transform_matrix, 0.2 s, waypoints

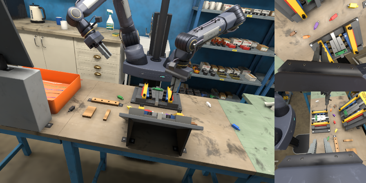R 432 -251 214, 0 71 -70, 100 1 0, 24. L 501 98 119, -1 0 -100, -57 -82 0, 6. Base. Camera 1174 -26 487, -85 -6 -52, -14 99 10
right matrix: -0.005 1.000 -0.003 0.432 0.704 0.006 0.710 -0.251 0.710 0.002 -0.704 0.214; gripper: 0.024
left matrix: 0.822 -0.569 -0.012 0.501 -0.569 -0.822 0.003 0.098 -0.012 0.005 -1.000 0.119; gripper: 0.006
base: 0.000 0.000 0.000

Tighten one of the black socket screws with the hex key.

right matrix: -0.013 1.000 -0.002 0.432 0.709 0.011 0.705 -0.252 0.705 0.007 -0.709 0.214
left matrix: 0.824 -0.566 -0.014 0.500 -0.566 -0.824 0.004 0.098 -0.013 0.005 -1.000 0.118; gripper: 0.000
base: -0.001 0.000 0.000
